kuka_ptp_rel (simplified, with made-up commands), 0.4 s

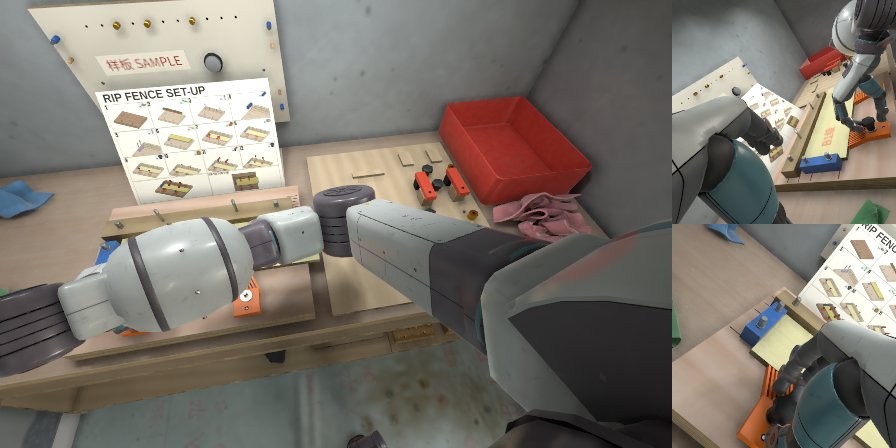R joints 70 3 -83 107 18 -111 94, 516 236 86, 0 0 -100, 99 -14 0, 36, tips 21 30 153, 34 86 155, 9 86 154. L joints 84 77 -74 79 144 -74 -87, 636 513 240, 9 -34 -94, -22 91 -35, 119, tips 21 14 152, 30 -130 154, 6 -130 154. Torso joints 528. Base. Head -27 54. Camera 143 -32 654, 53 -27 -81, -46 -89 0

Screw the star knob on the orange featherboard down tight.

R: PTP_REL {A1 7.12, A2 10.28, A3 -3.85, A4 3.48, A5 14.15, A6 33.73, A7 -35.44}
R: GRIP(35.9)
L: PTP_REL {A1 -0.20, A2 -0.03, A3 -0.04, A4 -0.44, A5 0.26, A6 -0.23, A7 -0.43}
